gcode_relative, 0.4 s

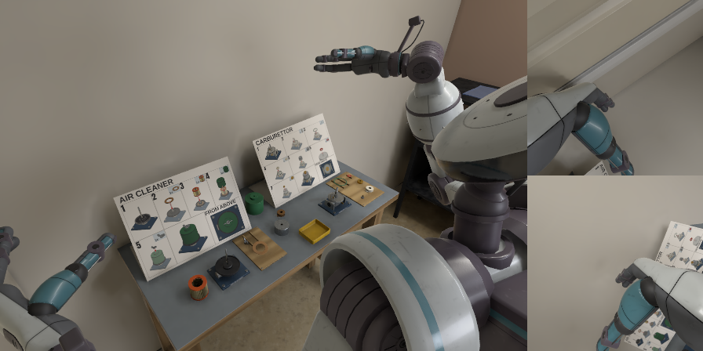R 654 -52 653, 25 96 8, 88 -20 -42, 119, tips 21 -14 152, 30 130 154, 6 130 155. L 270 626 555, 95 -31 7, -30 -95 -11, 119, tips 21 13 152, 30 -130 154, 6 -130 154. Base. Camera -160 453 914, 76 -29 -58, -36 -93 -1

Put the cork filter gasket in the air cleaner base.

T1 G91 G1 X4.0 Y-0.2 Z1.2 A-0.1 B0.7 C-0.3 S119.0
T2 G91 G1 X2.8 Y-0.5 Z5.7 A0.0 B0.6 C-0.1 S119.0
